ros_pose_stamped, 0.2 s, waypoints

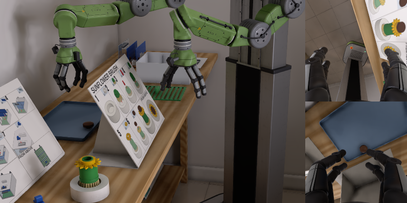R 681 -183 179, 0 0 -100, -98 -20 0, 46, tips 18 -31 147, 18 31 146, -18 31 146, -18 -31 146. L 413 133 181, 0 0 -100, 29 -96 0, 126, tips 18 74 147, 18 -74 147, -18 -74 147, -18 74 147. Base. Camera 1497 1429 757, -56 -76 -34, -80 60 -3
right_pose: {position: {x: 0.6809, y: -0.1829, z: 0.1785}, orientation: {x: 0.774, y: -0.633, z: 0.000, w: 0.002}}
right_gripper: {position: 0.0456}
right_thumb: {thumb_x: 0.0182, thumb_y: -0.0306, thumb_z: 0.1469}
right_index: {index_x: 0.0184, index_y: 0.0311, index_z: 0.1462}
right_middle: {middle_x: -0.0184, middle_y: 0.0309, middle_z: 0.1464}
right_ring: {ring_x: -0.0184, ring_y: -0.0307, ring_z: 0.1462}
left_pose: {position: {x: 0.4127, y: 0.1333, z: 0.1812}, orientation: {x: 0.989, y: 0.146, z: 0.001, w: 0.001}}
left_gripper: {position: 0.1261}
left_thumb: {thumb_x: 0.0184, thumb_y: 0.0740, thumb_z: 0.1466}
left_index: {index_x: 0.0184, index_y: -0.0741, index_z: 0.1465}
left_middle: {middle_x: -0.0184, middle_y: -0.0741, middle_z: 0.1465}
left_ring: {ring_x: -0.0184, ring_y: 0.0741, ring_z: 0.1465}
base: {forward: 0.0000, left: 0.0000, turn_left: 0.000}

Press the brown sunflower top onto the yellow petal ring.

right_pose: {position: {x: 0.6548, y: -0.1685, z: 0.0965}, orientation: {x: 0.864, y: -0.504, z: 0.000, w: 0.002}}
right_gripper: {position: 0.0458}
right_index: {index_x: 0.0184, index_y: 0.0308, index_z: 0.1462}
right_middle: {middle_x: -0.0184, middle_y: 0.0306, middle_z: 0.1463}
right_ring: {ring_x: -0.0184, ring_y: -0.0309, ring_z: 0.1462}
left_pose: {position: {x: 0.4126, y: 0.1330, z: 0.1813}, orientation: {x: 0.989, y: 0.146, z: 0.001, w: 0.001}}
base: {forward: 0.0001, left: 0.0000, turn_left: 0.000}
